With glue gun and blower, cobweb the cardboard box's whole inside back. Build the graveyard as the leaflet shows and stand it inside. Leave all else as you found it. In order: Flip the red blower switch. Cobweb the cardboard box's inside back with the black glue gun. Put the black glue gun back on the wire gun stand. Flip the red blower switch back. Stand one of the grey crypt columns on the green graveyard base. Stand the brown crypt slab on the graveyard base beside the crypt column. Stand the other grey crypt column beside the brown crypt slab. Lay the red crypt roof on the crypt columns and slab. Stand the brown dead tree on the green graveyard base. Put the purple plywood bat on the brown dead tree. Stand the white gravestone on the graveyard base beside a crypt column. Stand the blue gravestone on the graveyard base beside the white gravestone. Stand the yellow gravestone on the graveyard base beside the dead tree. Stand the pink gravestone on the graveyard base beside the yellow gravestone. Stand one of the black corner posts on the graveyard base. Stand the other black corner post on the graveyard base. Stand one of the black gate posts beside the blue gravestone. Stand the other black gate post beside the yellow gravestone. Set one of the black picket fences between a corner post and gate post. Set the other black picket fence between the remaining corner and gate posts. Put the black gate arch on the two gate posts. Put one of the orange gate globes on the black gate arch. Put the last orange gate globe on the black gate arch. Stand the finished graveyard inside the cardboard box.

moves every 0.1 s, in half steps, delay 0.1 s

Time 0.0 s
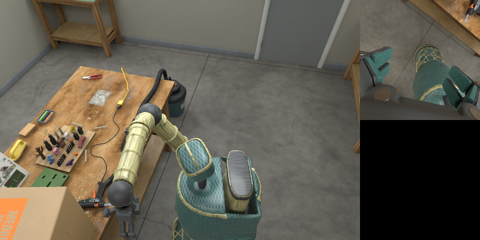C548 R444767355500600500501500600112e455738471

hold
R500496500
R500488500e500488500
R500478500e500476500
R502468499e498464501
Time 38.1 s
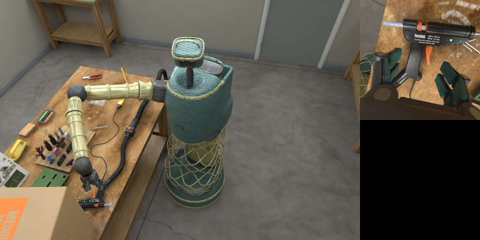C548 R365853438500600500401500513083e334774553

hold
hold
R500504500
R500512500
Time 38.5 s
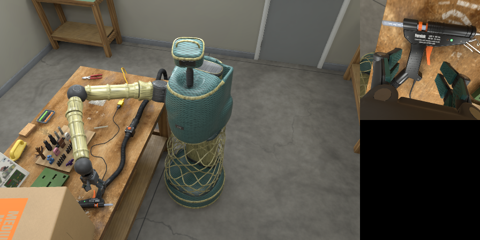C548 R365853438500600500401500514083e334774553

R501522502
R503530501
R502534499
R502532499
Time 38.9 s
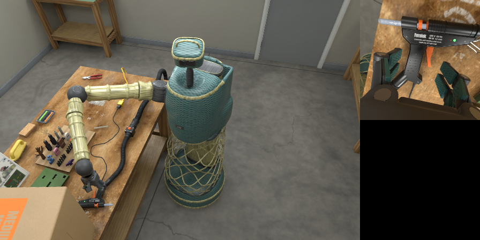C548 R365857439500600500401500514083e334775552

R501532502e496518498
R501530502
R500524500
R502514499
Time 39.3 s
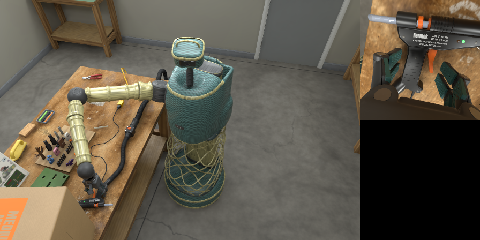C548 R365865439500600500401500514083e334779551

hold
hold
R500500500500500500480
R500500500
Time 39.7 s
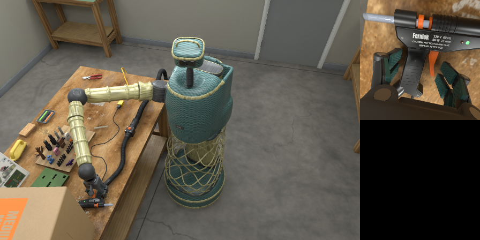C548 R365866439500600500401500514083e334779551

hold
hold
hold
hold
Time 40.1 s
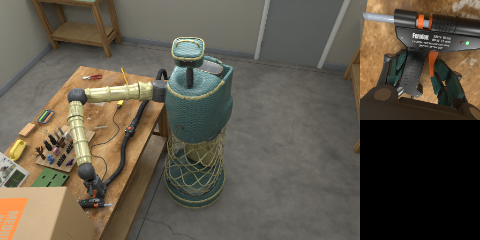C548 R365866439500600500401500514063e334779551

R502498499500494500500
R502498499500488500500
R502498499500480500500
R500498500500472500500e498506504
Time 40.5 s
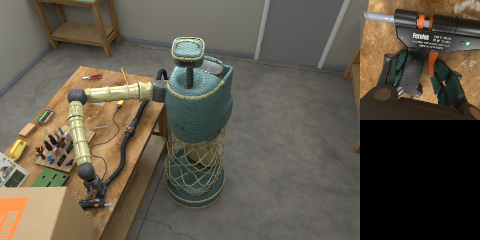C548 R365866438500600500400500508063e334779551

R501498502500466500500
R501500502500464500500
R502500499498464501500
R502500499500462500500e498506501
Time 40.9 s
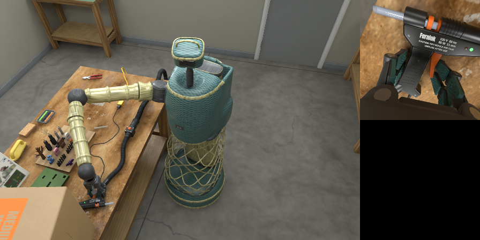C548 R365866439500600500401500487064e333780551

R501498502500462500500
R501498502500464500500
R501496502501464502500e498506501
R503496501501464502500
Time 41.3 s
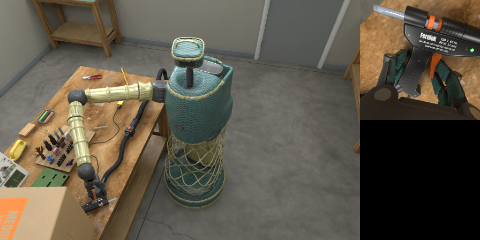C548 R365867438500600500409500458064e333781551

R502498499500464500500
R500498500498468501500
R500498500498476501500
R500498500500484500500
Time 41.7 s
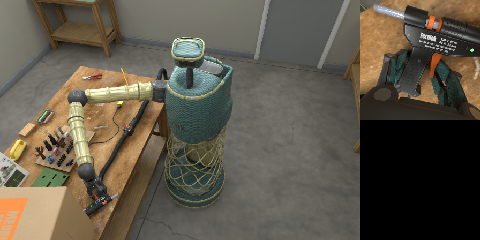C548 R365867439500600500422500437064e333781551

R502498499500490500500
hold
hold
R500498500500500500490
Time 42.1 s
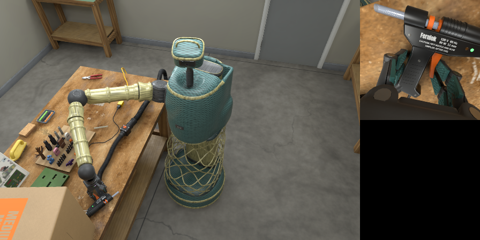C548 R365867438500600500426500433064e333781551

hold
hold
hold
R502498499500498500490
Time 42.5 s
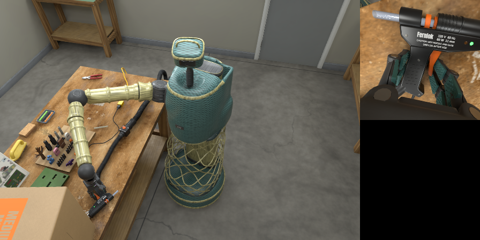C548 R365866439500600500425500434056e333781551

hold
hold
hold
R500500500498498501490
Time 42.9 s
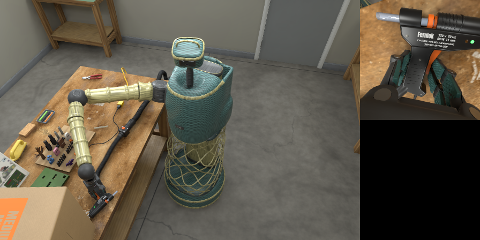C548 R365866439500600500425500434049e333781551

R500498500498498501490e498506504
R500494500500498500490
R498490501498498497500
R497484502495498492500
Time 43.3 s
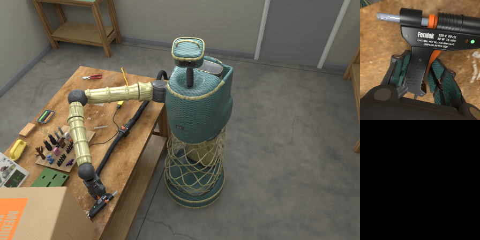C548 R365866439500600500425500434048e333782552

R494476506492500484500
R491470508490502478500
R486462511489502472500
R484456513487502468500e481528560
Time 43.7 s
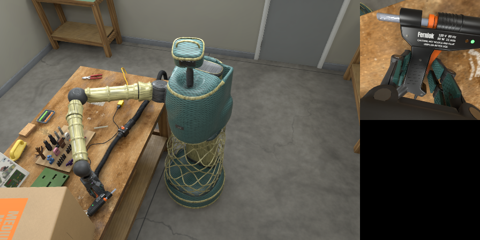C548 R364862440511599495425505434048e331783558

R483456514485504467500
R483458514485504467500
R484456513485504467500
R484454513485504467500
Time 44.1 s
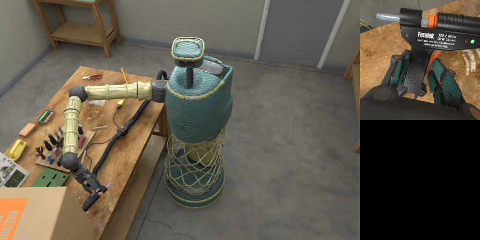C548 R360852442537592484426518435048e327790573

R485454514487502465500
R484456515486502464500
R484456513484504465500e494532542
R483456514485504467500e495532537
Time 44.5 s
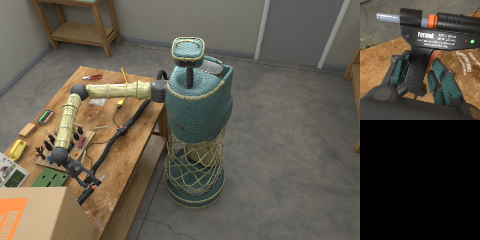C548 R357844445555580476430528434048e326793579

R483456514485504467500e496530531
R484456513485504467500
R484456513485504467500
R484454513485504467500
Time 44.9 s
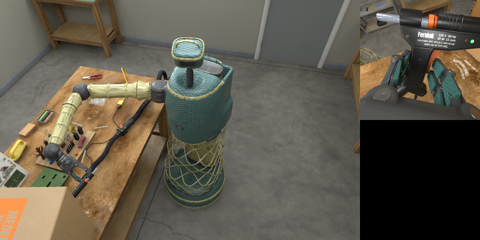C548 R353835447572561466436538433048e325800587

R484454513485502467500
R483456514485502467500
R484456513484504465500
R484458513485504467500
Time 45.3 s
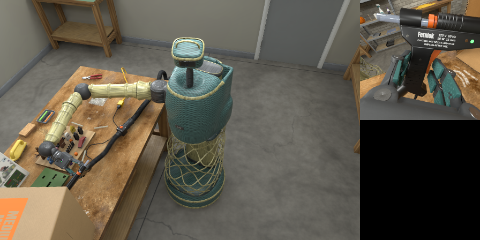C548 R349826450583537459445546430048e325804592

R486460511488504470500
R489464509488502474500
R493474507491502482500
R495482503494500487500
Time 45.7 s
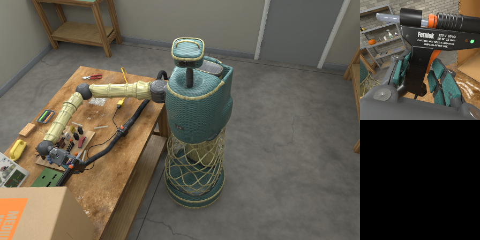C548 R346818453588514455454551427048e325808596

hold
R502496499499500498500
hold
hold
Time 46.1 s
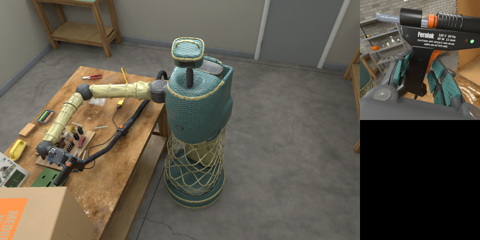C548 R345816453588508454457552426048e325809597

hold
R503496498
R508496497497496499500
R509494496497490499500
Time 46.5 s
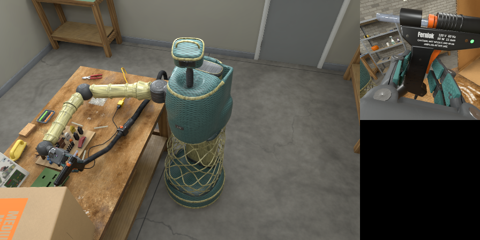C548 R345816453589508454457552426048e325809596

R509496496498488501500e500510474
R508498495500488500510e500510474
R508500495501490497500
R508498495499490498490
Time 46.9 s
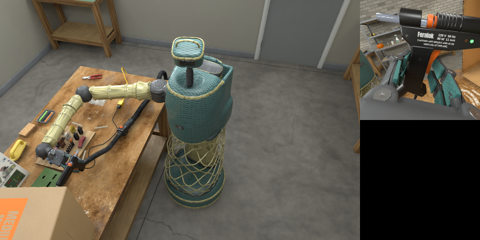C548 R346816453592508461463552423057e325810592

R509496496500488500500
R509496496500488500490
R509498496502488499490
R509498496502488499490
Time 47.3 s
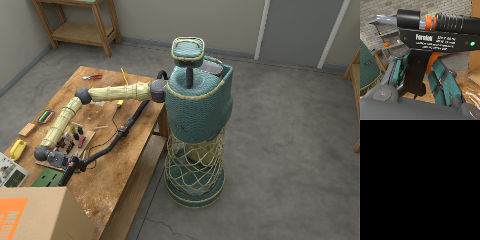C548 R348816452595508469470553421051e325810587

R508498497500488500500
R509498496500488500500
R512500497500488500500
R511498498500488500510
